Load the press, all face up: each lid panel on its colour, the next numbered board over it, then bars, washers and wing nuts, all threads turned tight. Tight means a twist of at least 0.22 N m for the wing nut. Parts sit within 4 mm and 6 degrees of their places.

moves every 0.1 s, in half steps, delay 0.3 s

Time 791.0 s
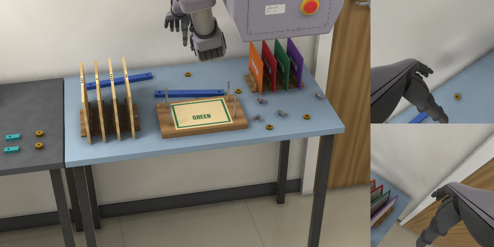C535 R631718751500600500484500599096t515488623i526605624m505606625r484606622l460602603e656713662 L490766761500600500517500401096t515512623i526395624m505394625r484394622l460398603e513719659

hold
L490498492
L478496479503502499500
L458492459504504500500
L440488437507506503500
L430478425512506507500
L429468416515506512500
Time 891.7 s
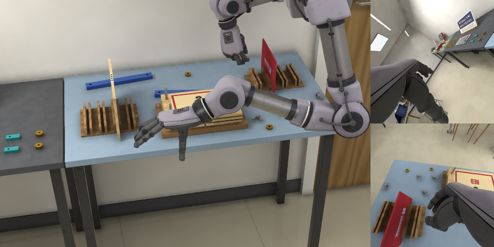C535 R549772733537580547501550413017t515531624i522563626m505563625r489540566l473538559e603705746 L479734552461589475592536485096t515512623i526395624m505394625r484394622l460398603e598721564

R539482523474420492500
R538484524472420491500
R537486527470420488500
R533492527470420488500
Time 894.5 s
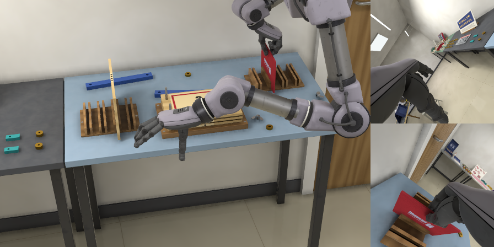C535 R571778748500600500599500517002t515536625i521553626m505553625r489540566l473538559e615692750 L479734552461589474592536485096t515512623i526395624m505394625r484394622l460398603e598721564

R500496500r500500497l500500498
R500488500i499486494l500500498
R500472500r500500497l500500498
R498458501m500490495r500500497l500500498
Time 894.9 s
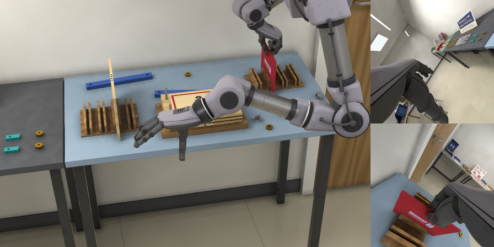C535 R571778748500600500599500517000t514539624i521553626m505553625r489540563l473538557e615692750 L479734552461589474592536485096t515512623i526395624m505394625r484394622l460398603e598721564

R499456503
R500466500t504523490r500501497l500501498
R501482497
hold
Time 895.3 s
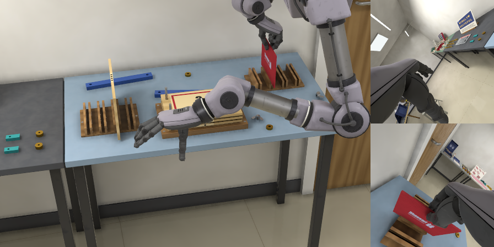C535 R571772748500600500599500517000t514538624i521553626m505553625r489540559l473538554e614685757 L479734552461589474592536485096t515512623i526395624m505394625r484394622l460398603e598721564

Rr500501499l500501499
hold
R497498499500502500500
R488492491501510502500
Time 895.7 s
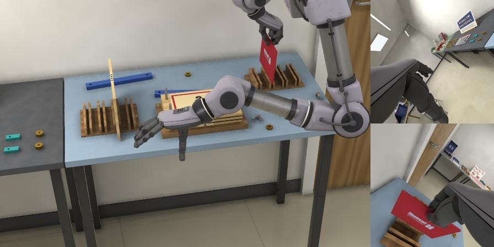C535 R571768748500600500599500516000t515538624i521553626m505553625r488541557l473539552e610678765 L479734552461589474592536485096t515512623i526395624m505394625r484394622l460398603e598721564

R474486480502520503500r500501500l500501499
R457478467505534504500
R448476459509546507500
R449480458512554512500
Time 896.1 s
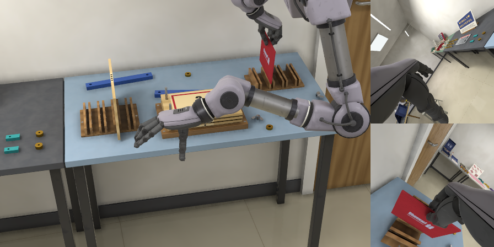C535 R570767747500600501599500513000t515538624i521553626m505553625r488542556l472539552e608677766 L479734552461589474592536485096t515512623i526395624m505394625r484394622l460398603e598721564

R454490462513560513500
R459500471512562516500
R461508477514560520500
R462514483514562520500
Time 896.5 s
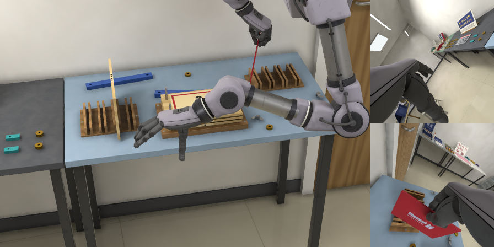C535 R558762739494599510597508475000t515538624i521553626m505553625r488543556l472540551e599677771 L479734552461589474592536485096t515512623i526395624m505394625r484394622l460398603e598721564

R463516485515564521500
R464514494515562521500
R465512495514560520500
R467508499514562515500
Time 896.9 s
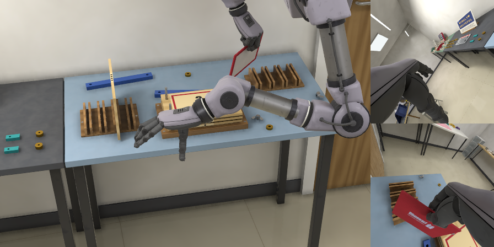C535 R551763735489597523577522441000t515538624i521553626m505553625r488543556l472540551e597678772 L479734552461589474592536485096t515512623i526395624m505394625r484394622l460398603e598721564

R468504501513562513500
R470498504514562512500
R473496505516564507500
R474492504515564502500
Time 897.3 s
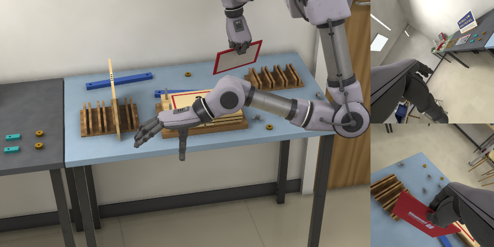C535 R542766735493591540532540414000t515539624i521553626m505553625r488543556l472540551e602683767 L479734552461589474592536485096t515512623i526395624m505394625r484394622l460398603e598721564

R474490506514564501500
R476488510515564498500
R478488511515564494500
R478490506515564491500
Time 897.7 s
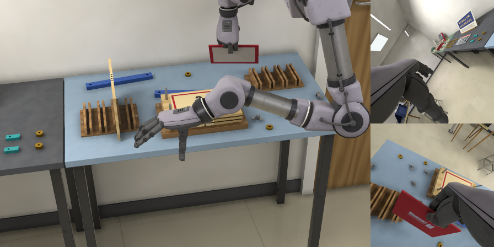C535 R536764736511586549488551415000t515539624i521553626m505553625r488543556l472540551e604689762 L479734552461589474592536485096t515512623i526395624m505394625r484394622l460398603e598721564

R478492506514562489500
R478494506513564487500
R477496509512562486500
R477502504510562482500
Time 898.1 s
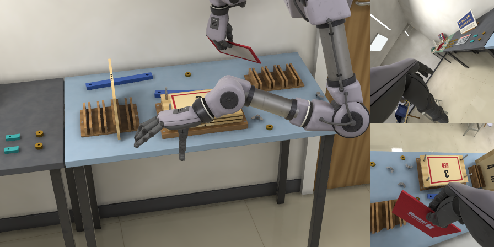C535 R532762738540579546453561436000t515539624i521553626m505553625r488543556l472540551e600697757 L479734552461589474592536485096t515512623i526395624m505394625r484394622l460398603e598721564

R477506500508564481500
R476510495508562481500
R476512495507562480500
R475516489501562478500
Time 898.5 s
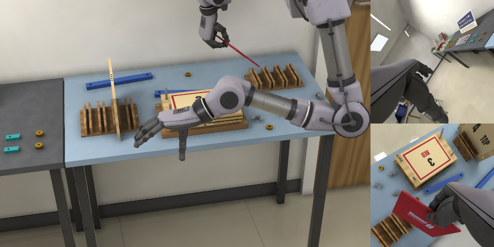C535 R529762738567569526438572468000t515539624i521553626m505553625r488543556l472540551e590705753 L479734552461589474592536485096t515512623i526395624m505394625r484394622l460398603e598721564

R474516488498562478500
R475516485497562476500
R476516479495562475500
R476516475493560476500
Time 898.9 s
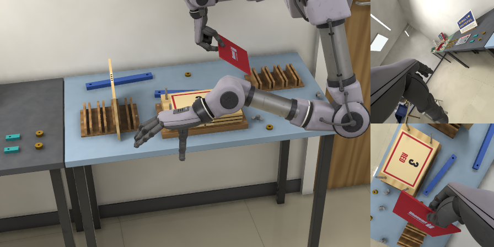C535 R525764735581559496441581496000t515539624i521553626m505553625r488543556l472540551e580710750 L479734552461589474592536485096t515512623i526395624m505394625r484394622l460398603e598721564

R475514470490558476500
R474516464484558477500
R471516459481558479500
R469520456478560478500
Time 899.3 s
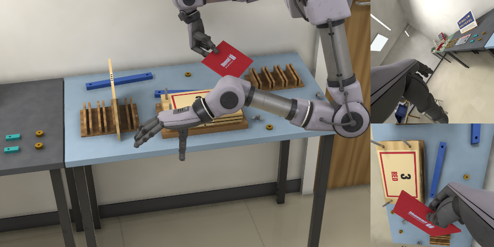C535 R518767728578539451464592517000t515538624i521553626m505553625r488543556l472540551e572711750 L479734552461589474592536485096t515512623i526395624m505394625r484394622l460398603e598721564

R466524451476558479500
R466526451475556485500
R467526452476556487500
R472522465482544490500
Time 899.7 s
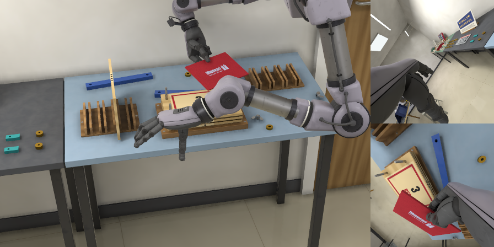C535 R511770718553517417488598513000t515538624i521553626m505553625r488543556l472540551e568712750 L479734552461589474592536485096t515512623i526395624m505394625r484394622l460398603e598721564

R481516476487530494500
R491508489
R499502498499504498500m500491496
hold
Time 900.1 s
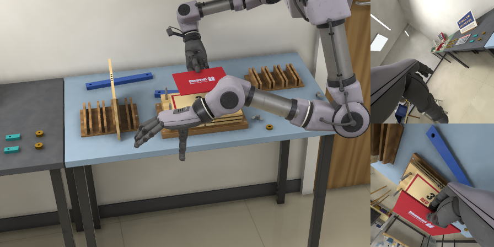C535 R503775708520499402500600499000t515538624i521553626m505553625r488543556l472540551e568714747 L479734552461589474592536485096t515512623i526395624m505394625r484394622l460398603e598721564

R500500500
hold
hold
R500506500505500501500
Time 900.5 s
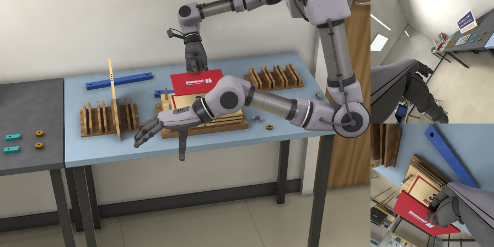C535 R502775707516497401501600497000t515538624i521553626m505553625r488543556l472540551e569714746 L479734552461589474592536485096t515512623i526395624m505394625r484394622l460398603e598721564

R502514499512500504500
R502522496522500506500
R502528496527500507500
R501530497526500505500
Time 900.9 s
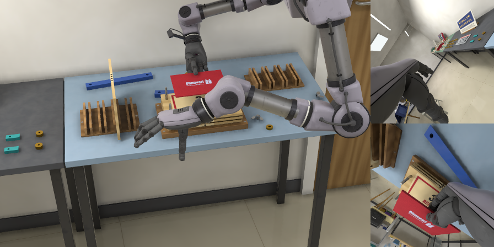C535 R502776707516500401500600500000t515538624i521553626m505553625r488543556l472540551e569715746 L479734552461589474592536485096t515512623i526395624m505394625r484394622l460398603e598721564

R501530497524500505500
R500522496519500505500
R502514496515500502500t503518493i499490496m500493497
R504506495520500502500t501506498i500497499m500498499
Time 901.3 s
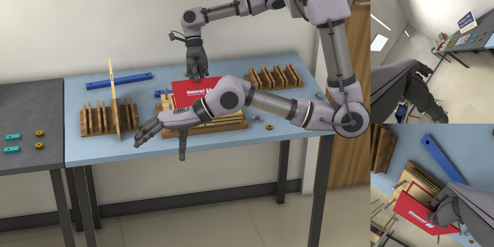C535 R502783707516520403496598519000t515538624i521553626m505553625r488543556l472540551e573717742 L479734552461589474592536485096t515512623i526395624m505394625r484394622l460398603e598721564

R503498493528500504500t500499500i500501500m500501500
R504494491531500505500
R502494492533500504500t500499500m500501500
R502498492534500506500t500499500i500500499
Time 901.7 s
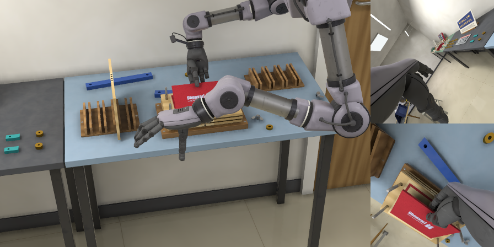C535 R503786706515535408493594534001t515538624i521554626m505554626r488543556l472540551e576719737 L479734552461589474592536485096t515512623i526395624m505394625r484394622l460398603e598721564

R501502490534500506500i500501500m500501500
R501502490534500506500t500495499i501505499m500505499r500500501l500500501
R500502493534500506500t500491500i501511499m500509499r500498505l500499504
R501504495534500506500t500489500i501513498m500511499r500497506
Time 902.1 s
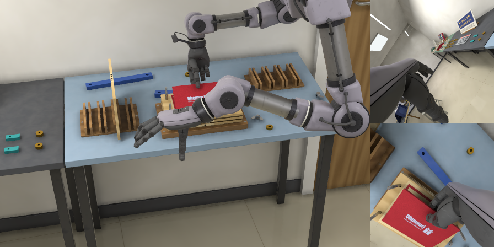C535 R503787705513558419490582557004t515536624i521555626m505555626r488543556l472540551e581722727 L479734552461589474592536485096t515512623i526395624m505394625r484394622l460398603e598721564

R501504495534500506500t500498501i501505500m500502500r500498507l500499504
R501504497532500507500t500498501i500501501m500501501r500499505l500499504
R498504501529500506500t501497500i500502501m500503500l500499504
R499504505520500502500t500492500i501506500m500509500r500500502l500499503
